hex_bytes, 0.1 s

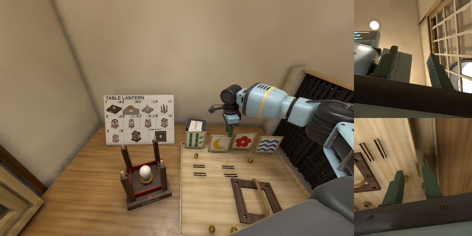R 266 443 512, 16 99 -4, 5 3 100, 31. L -283 404 -73, -19 -88 44, -96 7 -26, 52. Base. Camera 1455, 0 57 82, 100 0 0

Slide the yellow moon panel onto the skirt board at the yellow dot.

82482788082B7F57FBB8380080080080080080087F800800800
